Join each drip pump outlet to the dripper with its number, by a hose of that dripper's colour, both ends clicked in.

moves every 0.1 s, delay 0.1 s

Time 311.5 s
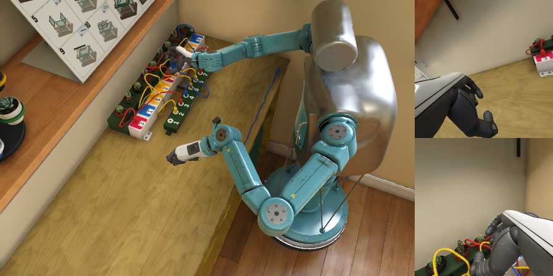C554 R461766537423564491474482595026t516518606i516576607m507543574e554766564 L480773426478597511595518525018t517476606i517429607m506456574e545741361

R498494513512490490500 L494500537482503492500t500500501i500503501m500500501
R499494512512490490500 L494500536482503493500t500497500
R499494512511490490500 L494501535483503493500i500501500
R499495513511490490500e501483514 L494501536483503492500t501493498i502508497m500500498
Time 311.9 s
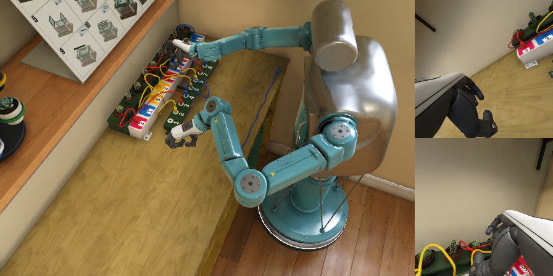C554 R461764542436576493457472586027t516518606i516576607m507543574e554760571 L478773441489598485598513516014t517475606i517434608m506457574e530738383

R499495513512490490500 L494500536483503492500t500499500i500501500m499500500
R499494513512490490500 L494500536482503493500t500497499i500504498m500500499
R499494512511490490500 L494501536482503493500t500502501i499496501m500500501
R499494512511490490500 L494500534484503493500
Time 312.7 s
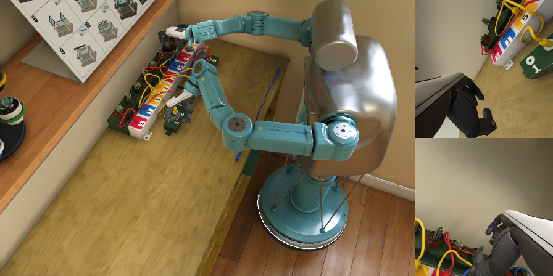C554 R461760554462592507425465556027t516518606i516576607m507543574e554747579 L475773464504583445600500506011t517472606i518434607m506457574e524731424

R499494513512490491500
R499495512512490491500
R499495511512490490500 L500500500
R498494512511490490500
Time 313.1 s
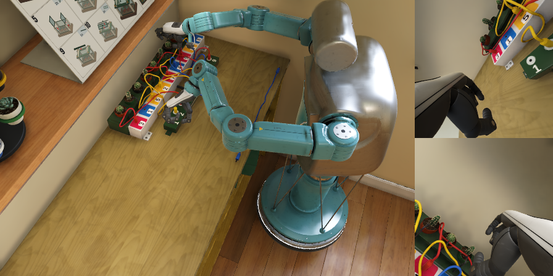C554 R461758559474595518413469538027t516518606i516576607m507543574e554742580 L475773464503584445600500506011t517472606i518434607m506457574e524731423

R498494512511490490500
R499495511511491491500
R499497507507495494500
hold
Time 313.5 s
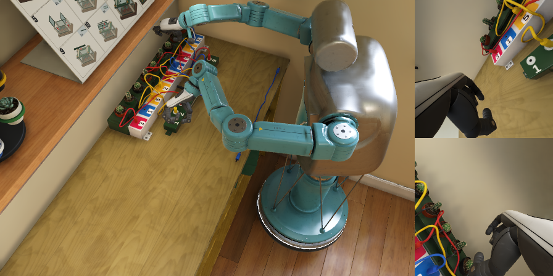C554 R461756565485594531405478520027t516518606i516576607m507543574e552737580 L475773464503584445600500506011t517472606i518434607m506457574e524731423

hold
hold
hold
B496504496
B490510489
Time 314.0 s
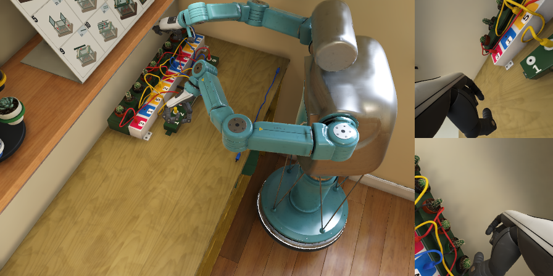C554 R461755566486593533404479519027t516518606i516576607m507543574e552736579 L475773464503584446600500506011t517472606i518434607m506457574e524731423

B482518482
B475525476
B470530469
R501499499 B466535464
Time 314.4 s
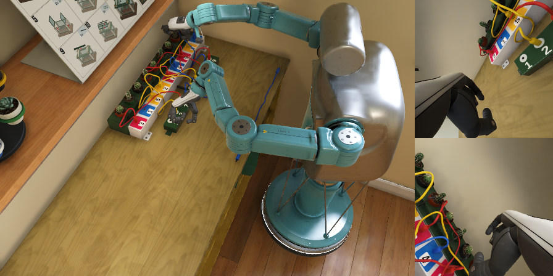C554 R472755566488593533405479524027t516518606i516576607m507543574e564736575 L481773464501584445600500501011t517472606i518434607m506457574e528731421

B461540459
B458544456
B456547454
B455548452
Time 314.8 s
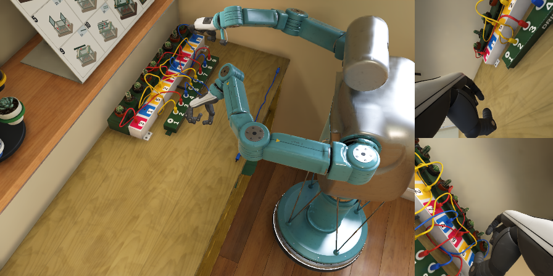C554 R501755565492593535409479536027t516518606i516576607m507543574e593736563 L496773463494584446599500489011t517472606i518434607m506457574e538731414

B455547452
B456546453
B458544456
B461540459
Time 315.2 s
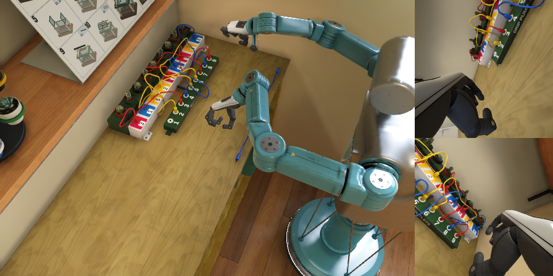C554 R534755559498593536415479549027t516518606i516576607m507543574e624736543 L514773458486584447597500474011t517472606i518434607m506457574e548731404

B465536464
B470531469
B476525475
B482518481
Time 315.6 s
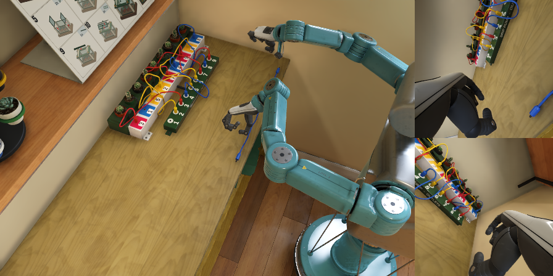C554 R559755551502593536421479558027t516518606i516576607m507543574e647736525 L527773453480584449593500463011t517472606i518434607m506457574e554731396

B489510488
B496504495
hold
hold
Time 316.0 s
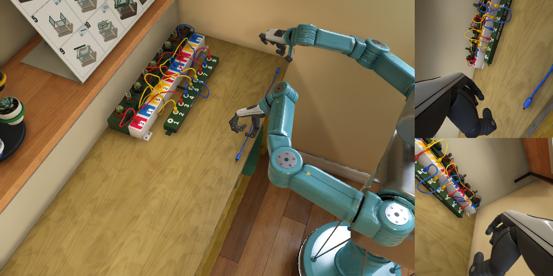C554 R567755548503593536424479561027t516518606i516576607m507543574e654736518 L532773451478584450591500459011t517472606i518434607m506457574e556731393

hold
hold
hold
hold
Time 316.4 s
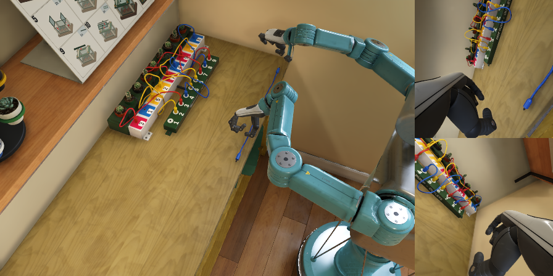C554 R567755548503593535424479561027t516518606i516576607m507543574e654736518 L531773451478584450591500459011t517472606i518434607m506457574e556731393

R505515507501498497500t501505500i501495500 L499517498
R511531514503495494500t501511500i501489500 L498535496500499500500
R515542519504493491500t500504499i500496499 L498546495
R515544520504493491500t500498500i500499500 L498546495500499500500
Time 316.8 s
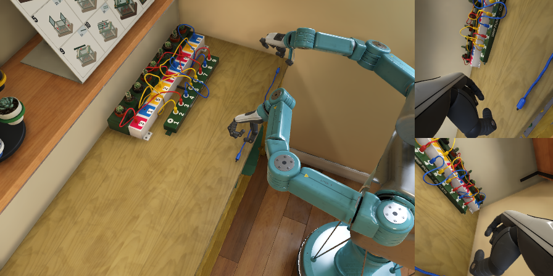C554 R570764552507592538420483557018t517524606i517570607m507543574e656739519 L531782450478584450592500460011t517472606i518434607m506457574e556735392

R516545520504493491500t500498500i500497500 L499542496
R516545520504493490500 L499534498
R516545520504493490500t500504500 L500519499e502506501
R513544517504493491500t500504500
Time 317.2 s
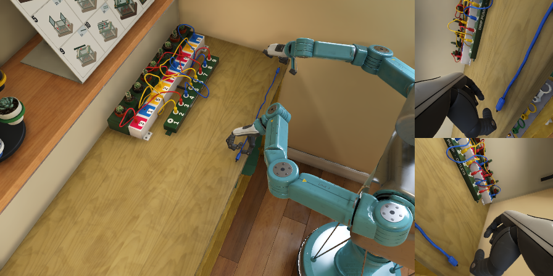C554 R577783561516588545412492547017t517523606i517567607m507543574e662745519 L530799449479584450592500461011t517472606i518434607m506457574e558745391

R509539512503494493500t501504500e503508499 L500500500
R505533506502495494500
R502519502t501506497i502492497m500500499
R501507500501499499500t500501500i500500501m500500501
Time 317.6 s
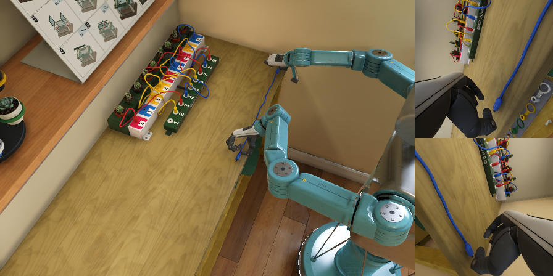C554 R581799565521584550408500540013t517527606i517566607m507543574e664749519 L530799449479584450592500461011t517472606i518434607m506457574e558745391

R500500500t500503499i500497499m499500500
Rt500499502i499504502m500500501
Rt500499501
hold
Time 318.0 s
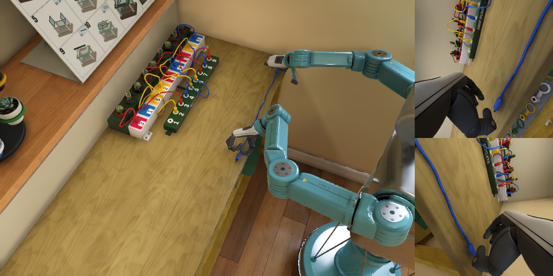C554 R581799565521584550408500539009t517529606i518564607m506543574e664750519 L530799449479584450592500461011t517472606i518434607m506457574e558745391

Ri500501500
R499499500
hold
hold
hold
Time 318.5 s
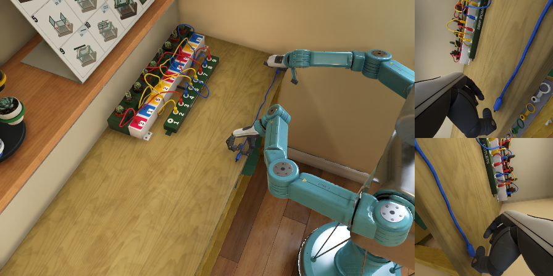C554 R581799565521584550408500539011t517528607i518566608m507543574e663750519 L530799449479584450592500461011t517472606i518434607m506457574e558745391

R505511506500501500500 L501511501500499500500
R510521510500502500500 L502521502
R508523508 L502523502
R503518503 L501517501
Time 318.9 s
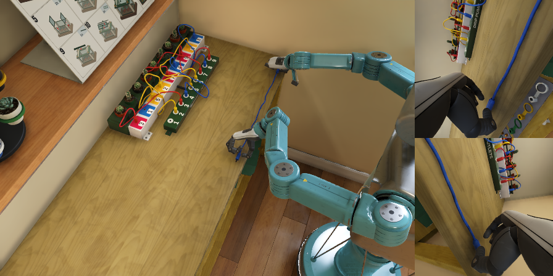C554 R583805568522584550409500541011t517528607i518566608m507543574e664751518 L531805449479584449592500462011t517472606i518434607m506457574e559747392

R500510500 L500509500
hold
Li500500501
R500503500
Rt501503500i500498500 Lt501498501i500502501
Rt501505500i501496500 Lt500495501i500504501
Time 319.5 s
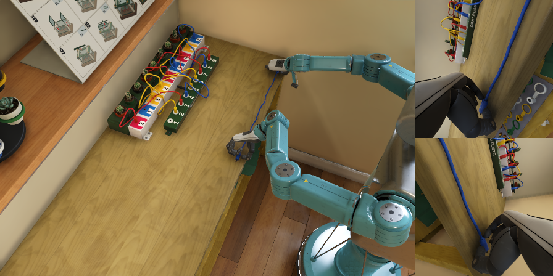C554 R583808568522584550409499541011t517528606i518566607m507543574e664753517 L531808449479584450592501461011t517472606i518435607m506457574e560749393

hold
Ri500496500 Li501505500
Ri500496501 Lt501498500i501505500
Ri500496501 Li501505500
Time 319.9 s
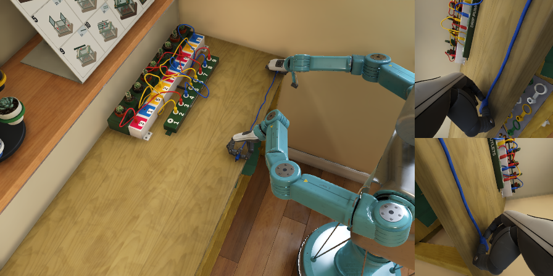C554 R583808568522584550409499541005t517533606i518562607m507543574e664753517 L531807450478584450592501461005t517467607i518438607m506457574e560749393

Rt500502501i500496501 Lt501498500i500504501
Rt500503500i501495500 Lt501498500i500504501
Rt500499500i500499500 Lt501498499i500503499
Rt501506496i501493496m500500498 Lt502491494i502509494m500500497
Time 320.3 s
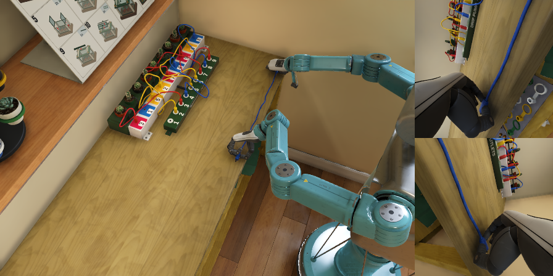C554 R583807568522584550409499541002t517534607i518559608m507543574e664753517 L531807450478584450592501461002t517466607i518441608m506457574e560749393

Rt502514492i503487492m500500497 Lt503484490i504515490
Rt503519489i504483489m500500497 Lt503482489i504517489m500500497
Rm500500497 Lt502482490i504518490m500500497
Rt502518490i502482489m500500497 Lm500500497
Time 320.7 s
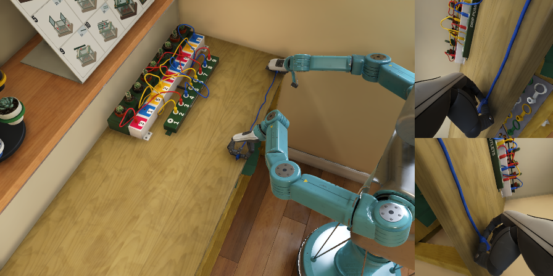C554 R583807568522584550409499541000t518536605i519558607m507543571e664753518 L531808449479584450592501461000t518464604i519442606m506456571e560750393

Rm500500497 Lm500500497
Rm500500497 Lm500500497
Rm500500497
Li504518489m500500497
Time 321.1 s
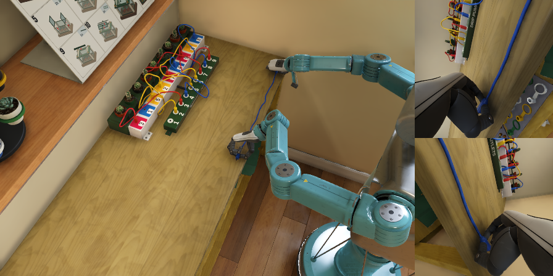C554 R583808568522584550409499541000t517536605i519558607m507543568e664753517 L531808450479584450592501461000t518464605i518442607m506456567e560749393

R501502500t503517490m500500497 L500502499
R500498499 L501496501
R499493498 L502488502500500499500m500499498
R499485497t503515491i504483489m500501498 L502479503504499499500t502484492i504516489
R499478496500501500500t502511494i503487492 L501475502509498499500t501488494i503513492m500499498
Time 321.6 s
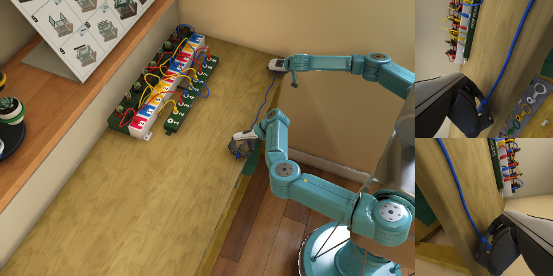C554 R583806568522584550409500541000t517536605i519558608m507543564e664753518 L531805450479584450592500461000t518464605i518443608m506456564e560748393

R499472496498502503500t501507497i502490495m500501498 L501477502513497499500t501493497i502509495m500499498
R500468496497504506500t501506497i502491495m500501499 L501481501517496498500t501494497e486493481
R503468493497505508500t501507497 L501482499519496498500
R505469489496506509500 L500482496519496497500
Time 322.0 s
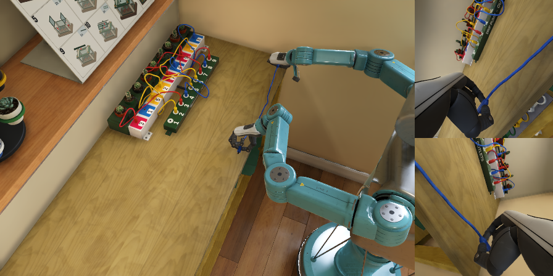C554 R583795566520586547410496544001t518535605i518558608m507545562e666749520 L532796452483592466594505466001t517465606i519443608m506455562e555745387

R508474484496506509500e517491506 L501483494518496497500
R511480480496506509500 L501484493518496498500
R512485474497505508500 L503484494518496498500
R511489470497505508500t501510496i502490494 L506485495519496497500
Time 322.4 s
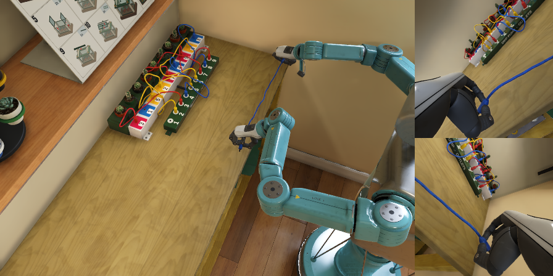C554 R586784559511590541416487552001t518535606i519558608m507545562e674746522 L533789450488599492596510473002t518465606i519443608m506455562e549745375

R511490469496506508500t501512494i502488492 L508486496519496497500
R511491468496506509500t502514493i503486491 L508486496518496498500
R511490468496505509500t502515492i502484490 L509487495518496498500e498506478
R511491468496505508500t503517490i503483488 L511488495519496497500e499507478
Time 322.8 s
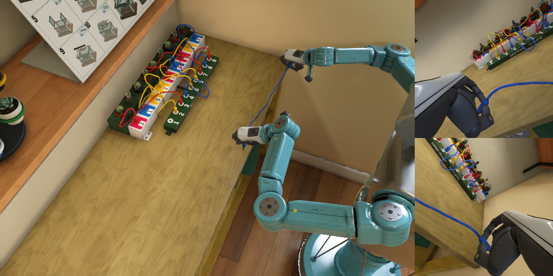C554 R590779545502593537422479559001t518536605i519558608m507545562e681746522 L536782449491598519598512482002t518465606i519443608m506455562e547748365

R510490468496506508500t503518490i504482488 L511488495519496497500
R510491469496506508500 L511488495518496498500
R510491471497505508500 L511488495518497498500
R509492474497504507500t502516491i504484489 L511489495518497498500
